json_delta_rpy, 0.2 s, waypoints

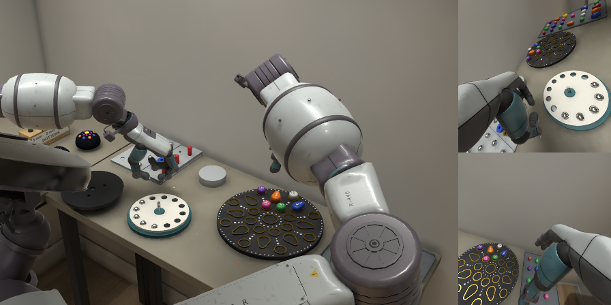R 791 27 279, 0 0 -100, 100 0 0, 119, tips 21 -14 152, 30 130 154, 6 130 155. L 627 415 55, -6 3 -100, -88 46 7, 8, tips 24 -38 133, 26 -79 136, 8 -54 93. Camera 20 -719 962, 51 67 -54, 80 -60 2

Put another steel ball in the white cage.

{"right": {"position": {"x": 0.2, "y": 0.6, "z": 0.2}, "rotation": {"roll": 0.0, "pitch": 0.1, "yaw": 0.0}}, "left": {"position": {"x": 21.8, "y": 46.1, "z": 0.0}, "rotation": {"roll": 0.3, "pitch": 0.1, "yaw": 0.2}, "grip": 0.06, "thumb": {"thumb_x": 0.1, "thumb_y": 0.4, "thumb_z": 0.1}, "index": {"index_x": -0.1, "index_y": -0.1, "index_z": 0.0}, "middle": {"middle_x": 0.4, "middle_y": -0.1, "middle_z": -0.2}}}
